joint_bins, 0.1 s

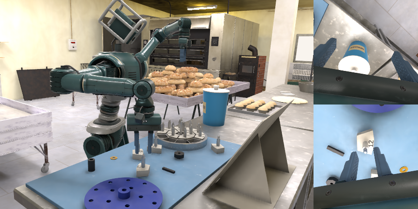R joints 85 98 -87 98 -89 89 71, 328 -556 100, 0 0 -100, -94 -33 0, 31. L joints 155 45 -121 104 136 -100 51, 356 218 375, 0 0 -100, 0 100 0, 110. Torso joints 477. Base. Camera 540 -1359 436, -20 96 -21, 98 21 3

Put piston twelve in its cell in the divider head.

123 127 124 127 128 119 128 67 128 128 128 128 128 128 128 255 128 128 128 128
